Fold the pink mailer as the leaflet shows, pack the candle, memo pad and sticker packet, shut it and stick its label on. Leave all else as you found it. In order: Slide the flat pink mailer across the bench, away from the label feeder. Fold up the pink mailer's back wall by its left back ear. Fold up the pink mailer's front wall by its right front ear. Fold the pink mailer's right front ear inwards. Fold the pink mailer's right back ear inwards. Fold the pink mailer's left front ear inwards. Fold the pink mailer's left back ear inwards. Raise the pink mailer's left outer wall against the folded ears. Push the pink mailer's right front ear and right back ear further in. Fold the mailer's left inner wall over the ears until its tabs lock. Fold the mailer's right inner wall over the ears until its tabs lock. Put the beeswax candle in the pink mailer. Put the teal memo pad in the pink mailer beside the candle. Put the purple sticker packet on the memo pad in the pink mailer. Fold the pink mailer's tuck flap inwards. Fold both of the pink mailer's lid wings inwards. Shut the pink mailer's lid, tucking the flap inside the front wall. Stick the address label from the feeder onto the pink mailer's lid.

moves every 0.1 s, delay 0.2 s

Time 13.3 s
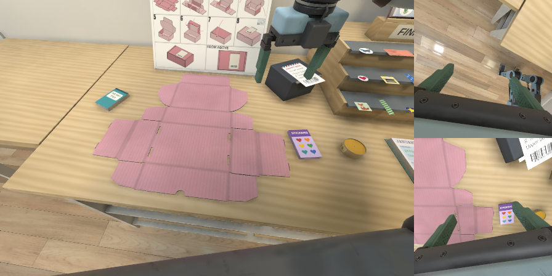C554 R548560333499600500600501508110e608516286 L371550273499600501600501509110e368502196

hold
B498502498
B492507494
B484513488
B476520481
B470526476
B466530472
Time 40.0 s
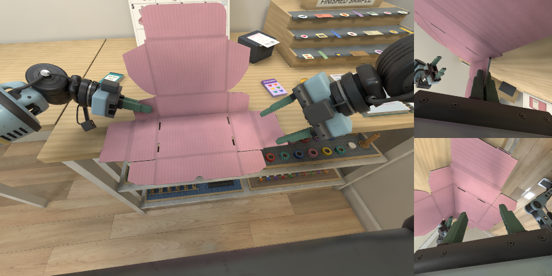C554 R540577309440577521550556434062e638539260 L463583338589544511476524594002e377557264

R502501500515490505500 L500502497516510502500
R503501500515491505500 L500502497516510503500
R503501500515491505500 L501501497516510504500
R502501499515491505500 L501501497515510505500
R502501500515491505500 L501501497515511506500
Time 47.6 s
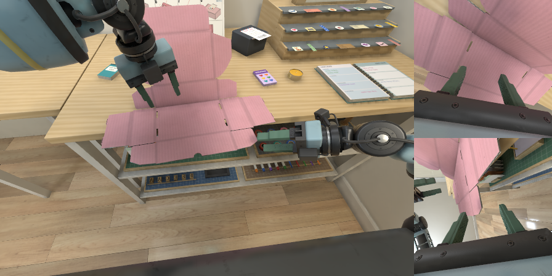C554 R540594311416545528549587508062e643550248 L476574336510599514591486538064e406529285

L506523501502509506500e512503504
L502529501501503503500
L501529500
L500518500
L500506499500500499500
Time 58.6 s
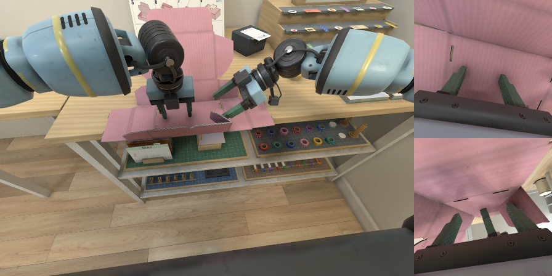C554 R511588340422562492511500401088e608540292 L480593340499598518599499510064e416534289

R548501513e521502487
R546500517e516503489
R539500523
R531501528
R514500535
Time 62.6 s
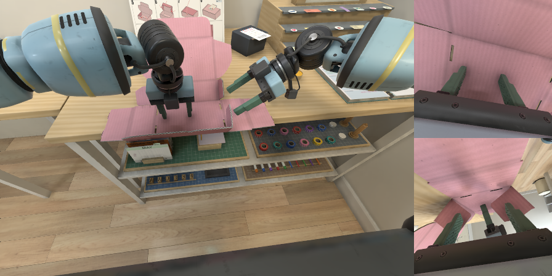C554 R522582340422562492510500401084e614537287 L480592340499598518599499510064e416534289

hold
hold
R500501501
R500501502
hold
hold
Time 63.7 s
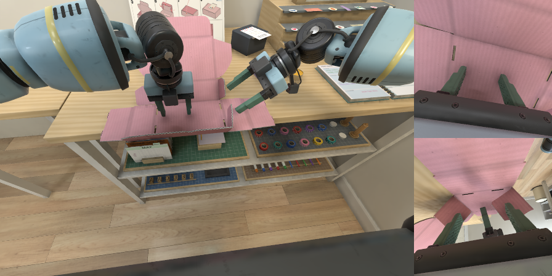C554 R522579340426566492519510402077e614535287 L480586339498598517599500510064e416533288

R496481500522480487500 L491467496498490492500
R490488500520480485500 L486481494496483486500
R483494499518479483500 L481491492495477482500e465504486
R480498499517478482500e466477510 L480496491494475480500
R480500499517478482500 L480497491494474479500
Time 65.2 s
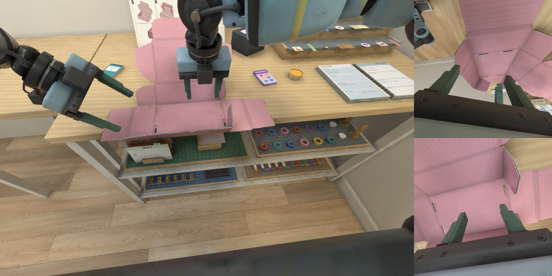C554 R501580341498598517600501509064e571512298 L452573322567573510510478597087e371543257

R500510499 L494531488489491491500
R500500500500500500500 L498521494495496495500
R500500500 L500507499
L500501501500500500500
hold
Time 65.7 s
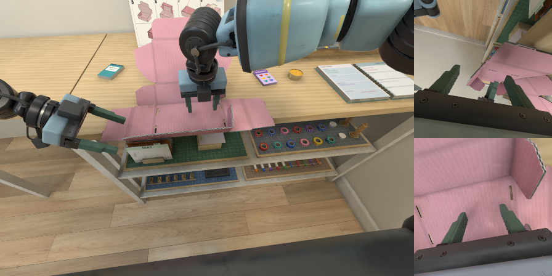C554 R501590341498598517599500510064e569519300 L447585316579561508489500599087e364551245

hold
hold
hold
R500499499 L500499499
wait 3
R500508500 L506502500e501498503
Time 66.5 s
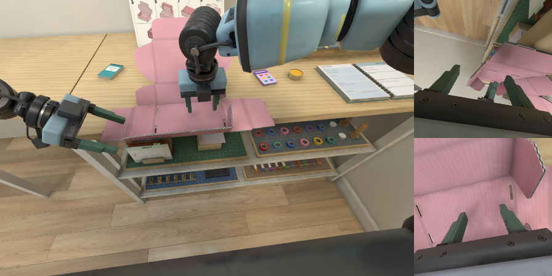C554 R501590341498598517599500510064e569518300 L447585315578561508489500599087e364551245

R500515499500501500500e498503501 L512504499500501500500e502497506
R500513499 L516504500e504500509
R500506500 L517502502
R500504500 L517501503
L515501505
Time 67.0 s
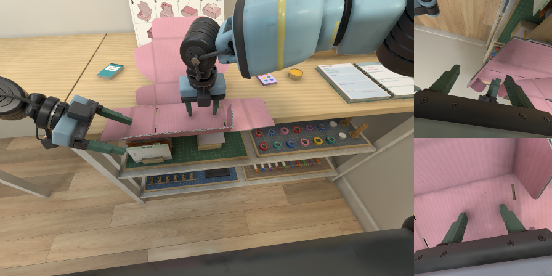C554 R501594341499598517600500509064e568519300 L452586315579561508490500600087e365550247

L508501514
L500501523
L496501527
L496500528
L499500527
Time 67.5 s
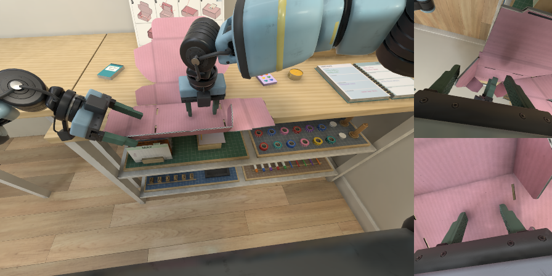C554 R501594341499598518600500509064e568519300 L457586323579561508491500600087e369552254

L504501526
L511501522
L518500516e514497517
L524500508
L527500501
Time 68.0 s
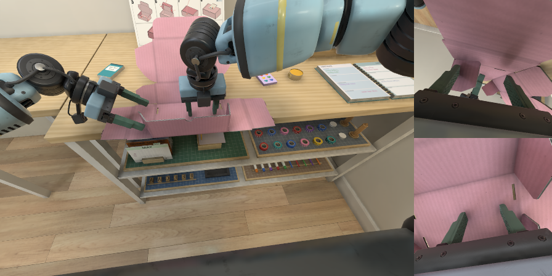C554 R501594341499598518600500509064e568519300 L459586336579561507491500600088e377553264

L527501497
L522500495
L493500495
L463500497
L448501501
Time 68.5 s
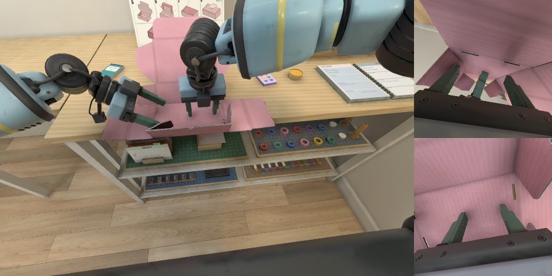C554 R501594341498598518600500509064e568519300 L471586335579561507491500600087e382553270

L449501506e487498485
L456500514
L465500523
L478501534
L491501542
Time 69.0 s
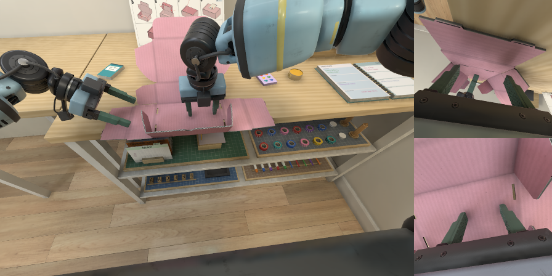C554 R501594341499598518600500509064e568519300 L446586339579561508490500600087e375552263

L506500535
L517500522
L524500511
L527500503
L519501491
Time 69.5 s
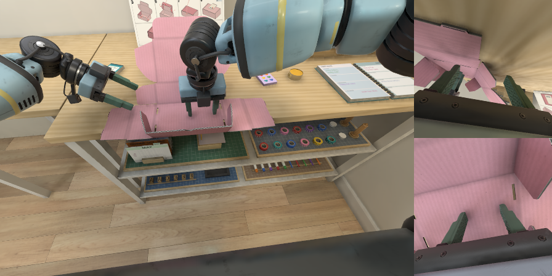C554 R501594341499598518600500509064e568519300 L447586355579561507491500600087e389553275

L508501479
L502500473e477497481
L502501472
L502500473
L502501473
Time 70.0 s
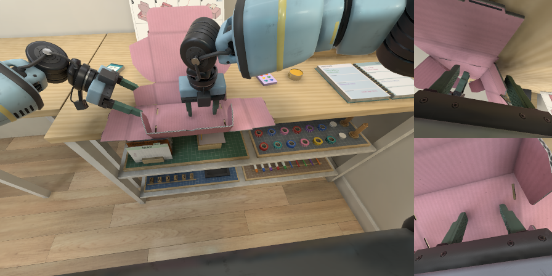C554 R501594341499598518600500509064e569519300 L454586347579561508490500600088e384553272

L504500474
L508500476
L514500484
L520500494
L525501502
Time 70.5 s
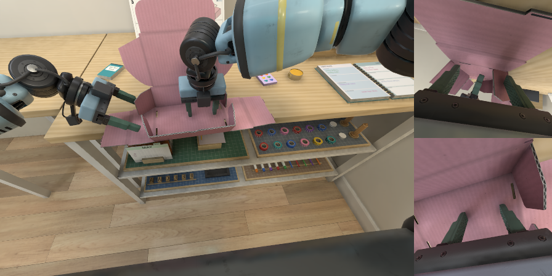C554 R501594340499598517600500510064e569519300 L456586333578561508490500599088e375553262

L526502505500501500512
L524502505e511497513
L522502502500500500500
L520501499
L517501496
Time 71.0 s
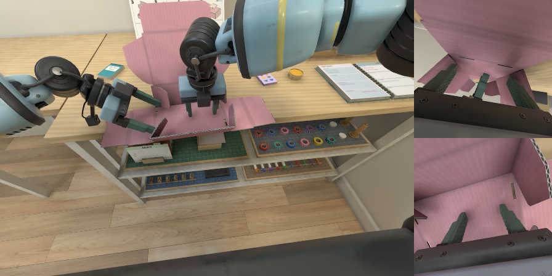C554 R501594341499598517600500510064e568519300 L469586333579561508491500600099e379552267

L510500497
hold
L500501506
L499501512
L498501516
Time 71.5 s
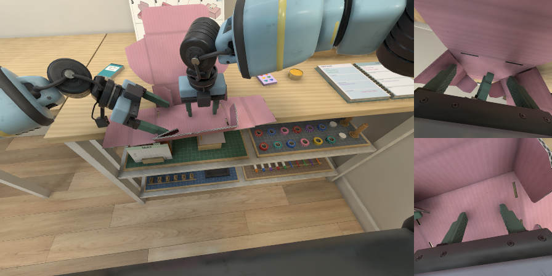C554 R501594341499598517600500510064e569519300 L475587332578562508490500600099e381552269

L498501516
L498501516
L498500515
L499501510
L498500503500500500485
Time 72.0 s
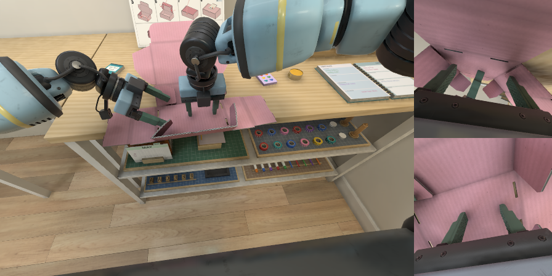C554 R501594341499598518600500509064e568519300 L474587340579561507491500600099e385553273

L488497492
L476493483
L469488482
L468484486
L480488493
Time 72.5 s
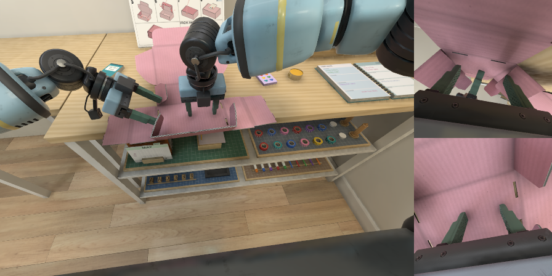C554 R501594341499598518600500509064e568519300 L467584336579561508491500600084e382552270

L493496498
hold
hold
hold
hold
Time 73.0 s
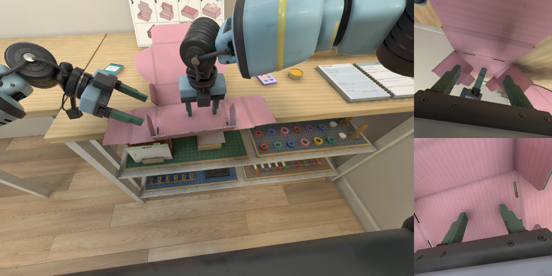C554 R501594341499598518600500509064e568519300 L459580334579561507491500600084e376551264

hold
L494500493511504506476e491493489
L487500485522509511500e484490480
L484499482525511512500e481493474
L484500482525511512500e482495473
L485499483525511512500e482494471
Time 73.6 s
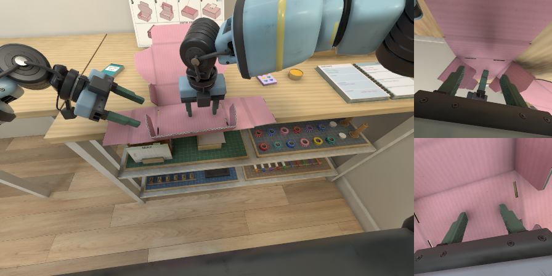C554 R501594341499598518600500509064e568519300 L457581331574566513498483598063e373549260

L485499483525511512500
L485498483525511513500
L485498483525510512500
L486499483525510512500
L487501482523509511500
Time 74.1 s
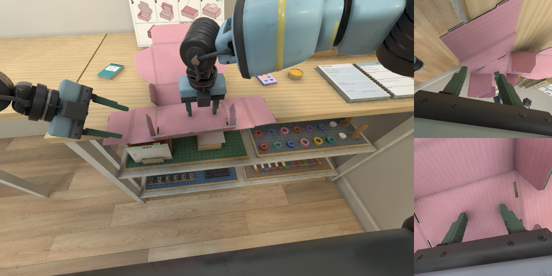C554 R501594341499598518600500509064e568519300 L448580321563570533525441577060e363546244

L490508478518506509500
L493517475513502505500
L496527477507499501500
L499534480503496499500
L501537487501496499500
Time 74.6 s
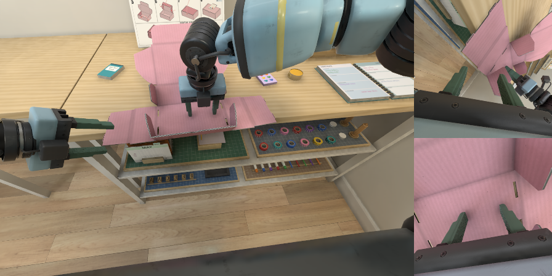C554 R501594341498598518600500509064e568519300 L441583310557564553545423545060e357547225

L502536495500497500500
L501536500500498500500
L501534502500498500500
L501522502
hold
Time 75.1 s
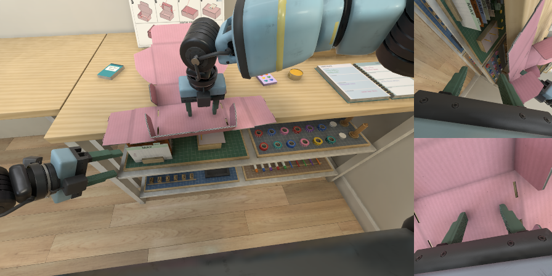C554 R501594341498598518600500509064e568519300 L442603304554561558542421545060e357551221

hold
hold
L502500508500498500500e502501509
L504501516500496500500e503503516
L503500519500496500500
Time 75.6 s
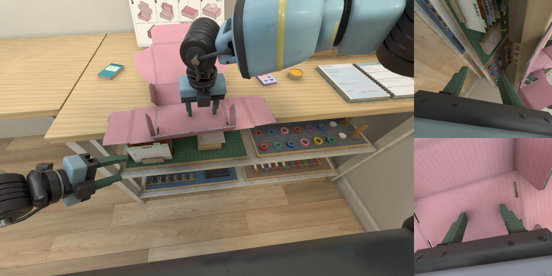C554 R501594341499598518600500509064e568519300 L442608305553561558541421545060e357554223

L501496517500497500500
L500484511
L501474504501500499500
L504468504504500497500
L506468506505500496500
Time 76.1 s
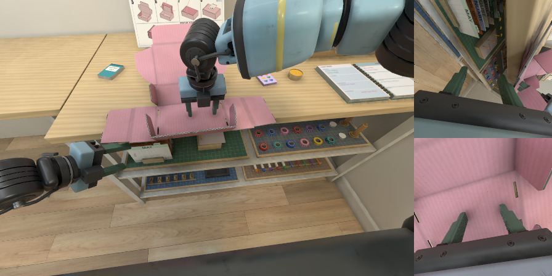C554 R501594341498598518600500509064e568519300 L443604312551561561539421547060e359555230

L510469507505501496500
L513471508505503496500
L516472509505506496500
L518475510504509496500
L520478511503513497500e504490519
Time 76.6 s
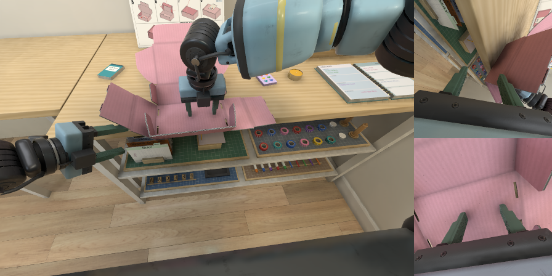C554 R501594341498598518600500509064e568519300 L449587315557552564534415539060e359552230

L519483512502515498500e506490522
L517487513501516499500e508497523
L516491513500517499500e509506523
L515495513500518499500
L513497513500518500500
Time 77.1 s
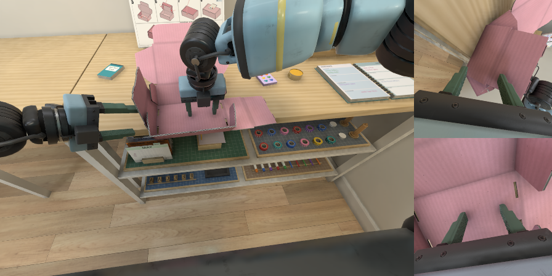C554 R501594341498598518600500509064e568519300 L458577321573547549540412526060e362548241

L511498513502517500500
L509498514504516501500
L506498515506516502500
L505498515508515502500
L508499513506508505500
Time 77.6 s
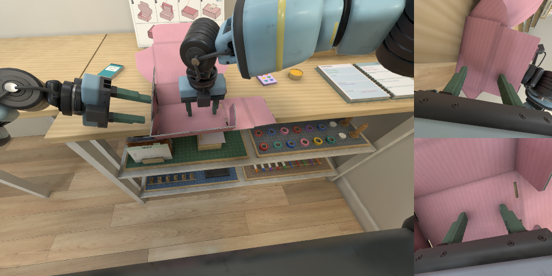C554 R501594341499598518600500509064e568519300 L464575329585547524546412508060e369554254

L514500510503501508500
L518501508502499507500
L515502507501499504500e508493511
L496502507504499503500e499495500
L476503507508500502500e490500488
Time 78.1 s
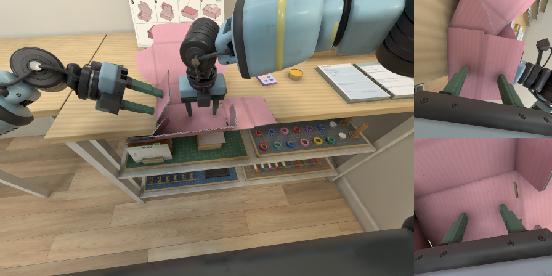C554 R501594341499598518600500509064e568519300 L471575334582553520555416496060e376554264

L466504506509500502500
L465503505509500501500
L466502502507500501500
R501500500 L466502499504500501500
R502482500500498500500 L467502497
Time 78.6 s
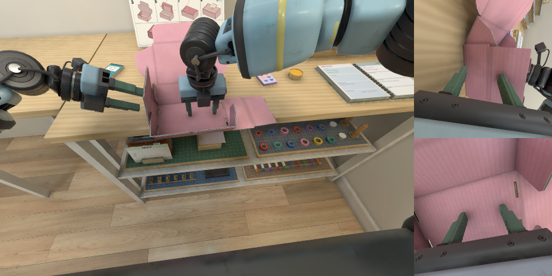C554 R501594341498598518600500509064e568519300 L457576337581552527557419484060e372554258

R503461500500496500500 L469501495
R503450500500497501500 L481500496
R503453500499500502516
R504464500496506507500e511486494 L500501500500500500500
R505475499494512512500
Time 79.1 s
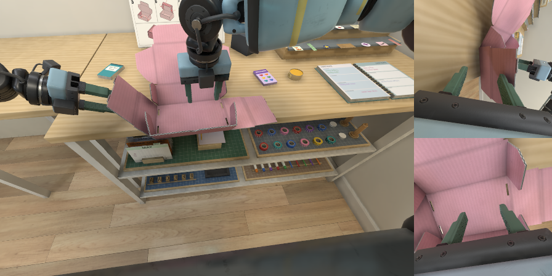C554 R502577341497598517599501513064e571513298 L443576336581552529558420482060e367555250

R507485499491519518500
R507492499489523522500
R508495500489524523500 L501500501
R508495500488525524500
R509495501488524524500
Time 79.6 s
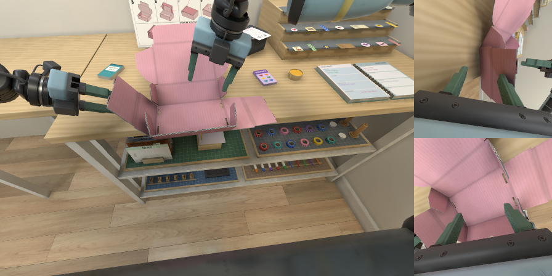C554 R505567340471595509593531480080e584512295 L443576336581552529558420482060e367555250

R509496502487523522528e536516490
R506497504482520520500e524517494
R504500506477516519500e515523499
R503502508473512518500
R503504509470510517500
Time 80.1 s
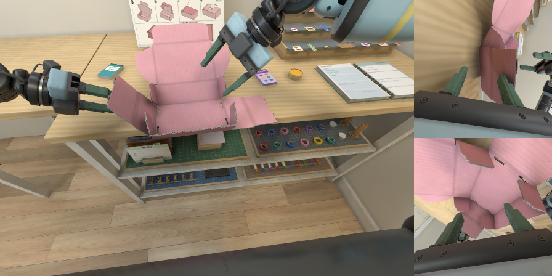C554 R509565341437577505556550434080e603522291 L443576336581552529558420482060e367555250

R502504510469509517500
R502503510470509517500
R502503510470509517500
R503502511470509516500
R503503511473508515500e496523501
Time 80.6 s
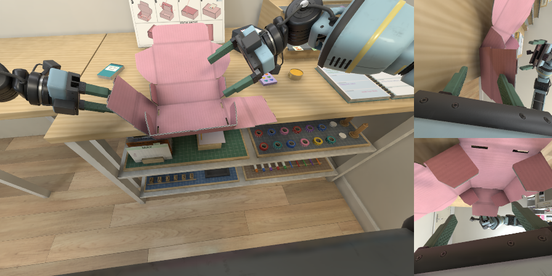C554 R511566346413548484527518405108e604538294 L443576336581552529558420482060e367555250

R502504510477507513500
R501507506484505509500
R501509503492502505500
R500506501497501502500
hold
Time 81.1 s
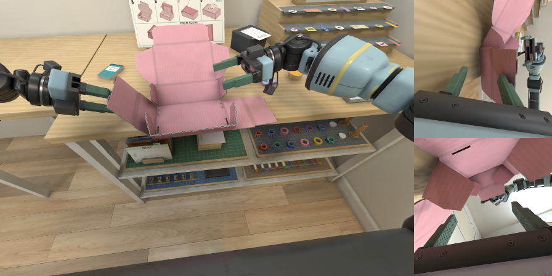C554 R512569351403518482515482403108e602551294 L443577336581552529558420482060e367555250

hold
hold
R502506500501500500500
R503511500
R502511500
R500507500
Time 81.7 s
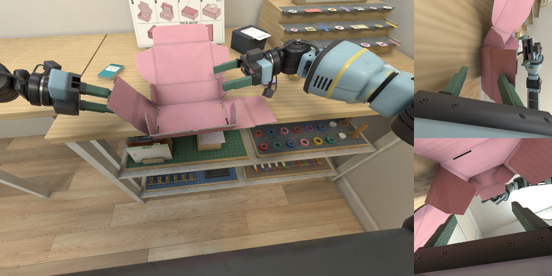C554 R512571351403517482514482403108e602553294 L443577336581552529558420482060e367555250

R500504497501500500500
R501501493502500500500
R502501490503500500500
R502501490502500500500
R502501490501500500500
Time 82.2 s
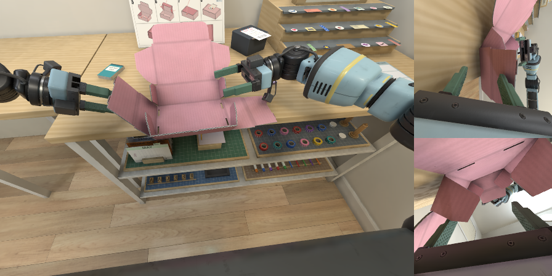C554 R513574350403517483514484402108e604555293 L443577336581552529558420482060e367555250

R502501491501500500500
R502501490
R501501490
R501501490
R502502490
